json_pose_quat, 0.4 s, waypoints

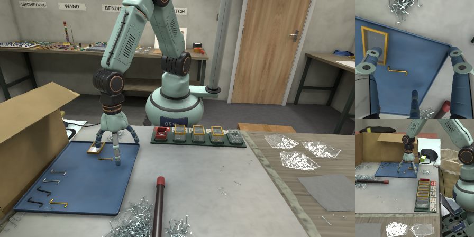R 378 -197 33, 0 2 -100, 25 97 2, 142, tips 0 -82 147, 72 41 147, -71 41 146. Base. Camera 1017 14 488, -89 1 -45, -1 100 4
{"arm": {"position": [0.378, -0.197, 0.033], "rotation": [0.004, -0.127, -0.992, -0.011], "gripper": 0.142, "thumb": [0.000, -0.082, 0.147], "index": [0.072, 0.041, 0.147], "middle": [-0.071, 0.041, 0.146]}, "base": [0.000, 0.000, 0.000]}

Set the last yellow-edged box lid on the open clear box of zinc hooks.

{"arm": {"position": [0.378, -0.196, 0.038], "rotation": [0.003, -0.128, -0.992, -0.016], "gripper": 0.132, "thumb": [0.000, -0.069, 0.147], "index": [0.061, 0.035, 0.147], "middle": [-0.060, 0.035, 0.146]}}
